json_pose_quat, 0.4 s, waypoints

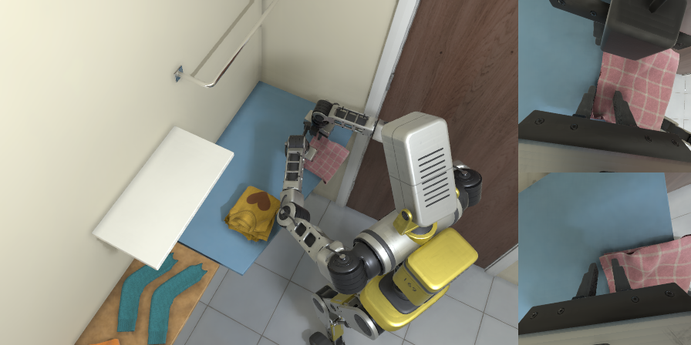R 610 -161 31, 15 -10 -98, -93 -35 -10, 26. L 568 -77 26, 19 -43 -88, -93 -35 -3, 32. Base. Camera -137 633 1554, 42 -29 -86, -57 -82 0
{"right": {"position": [0.610, -0.161, 0.031], "rotation": [0.002, -0.816, 0.572, -0.088], "gripper": 0.026}, "left": {"position": [0.568, -0.077, 0.026], "rotation": [0.124, 0.797, -0.555, 0.206], "gripper": 0.032}, "base": [0.000, 0.000, 0.000]}

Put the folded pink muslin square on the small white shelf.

{"right": {"position": [0.611, -0.160, 0.032], "rotation": [0.002, -0.816, 0.571, -0.089]}, "left": {"position": [0.571, -0.077, 0.027], "rotation": [0.123, 0.796, -0.555, 0.206]}}
